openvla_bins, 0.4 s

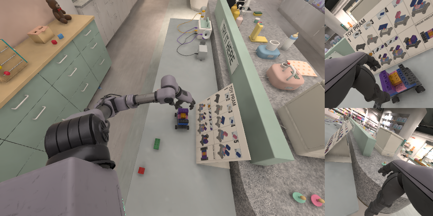R 345 529 348, 1 30 95, 76 -63 19, 96, tips 15 -12 123, 26 105 124, 5 106 125, -16 106 122, -40 102 103. L 134 -3 748, -1 54 84, -100 5 -4, 74, tips 15 -3 124, 25 -91 125, 5 -92 125, -11 -41 64, -27 -38 57. Base. Head 68 57. Camera 770, 0 -54 -84

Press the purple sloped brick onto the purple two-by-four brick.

128 128 128 128 128 128 255 128 128 128 128 128 128 128 128 128 128 128 128 128 128 128 129 128 127 126 119 114 190 128 128 128 128 128 128 128 128 128 128 128 128 128 128 129 128 128 128 128 128
